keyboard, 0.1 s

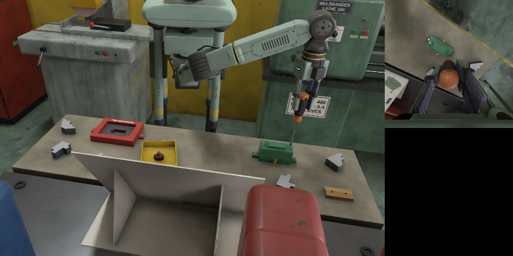R 362 464 893, 0 100 0, 94 0 35, 31. Base. Camera 1594, 2 54 84, 100 -3 0

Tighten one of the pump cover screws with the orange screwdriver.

> w1 q11 x9
